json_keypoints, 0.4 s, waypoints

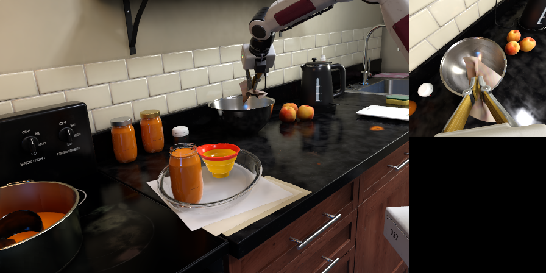R 418 -578 200, 10 -65 -75, -99 -15 -1, 2. Camera 509 653 409, 7 -95 -30, -100 -5 -7
{"arm": {"points": [405.4, -499.9, 290.7, 428.6, -576.0, 200.2, 406.7, -579.3, 200.1]}}

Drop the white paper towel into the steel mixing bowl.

{"arm": {"points": [432.6, -588.5, 259.3, 461.7, -667.2, 172.5, 436.8, -672.2, 172.5]}}
